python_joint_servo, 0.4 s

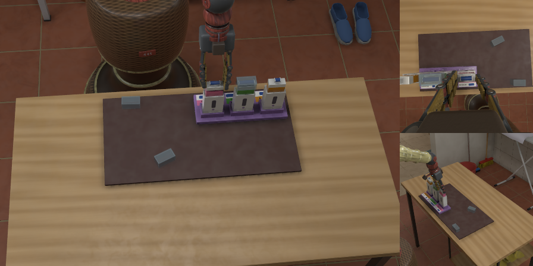R joints -17 -7 37 90 -8 46 29, 578 142 1007, 24 -3 -97, -12 -99 0, 48. Torso joints 132. Camera 1551 -171 2442, -49 14 -86, 21 98 4
arm.servo_j([-0.303, -0.114, 0.649, 1.578, -0.142, 0.804, 0.509])
arm.gripper.move(0.048)
torso.move(0.132)

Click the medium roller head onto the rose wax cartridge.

arm.servo_j([-0.302, -0.111, 0.660, 1.587, -0.144, 0.782, 0.511])
arm.gripper.move(0.037)
